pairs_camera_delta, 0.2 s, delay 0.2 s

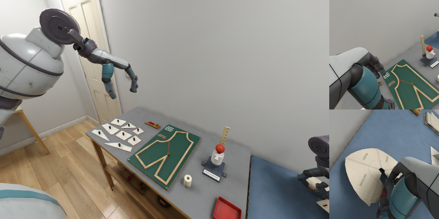R 678 373 546, -26 76 59, 66 59 -47, 13, tips 24 34 134, 26 79 135, 9 56 79. L -170 -77 485, 11 90 43, -71 37 -59, 70, tips 22 -13 153, 30 -103 155, 6 -103 154. Base. Camera 651, 0 -88 -48

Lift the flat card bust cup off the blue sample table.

R: position x=+17 y=-31 z=-31 rotation rx=+7.6 ry=-6.5 rz=+10.8 grip=-13 thumb thumb_x=+1 thumb_y=+11 thumb_z=-5 index index_x=+2 index_y=-11 index_z=-5 middle middle_x=+0 middle_y=+0 middle_z=+0 | L: position x=+100 y=-1 z=-22 rotation rx=-1.8 ry=+11.1 rz=-1.3 grip=-29 thumb thumb_x=+0 thumb_y=-15 thumb_z=+0 index index_x=+0 index_y=+14 index_z=+0 middle middle_x=+0 middle_y=+15 middle_z=+0 | base forward=+0 left=+0 turn_left=+0.0
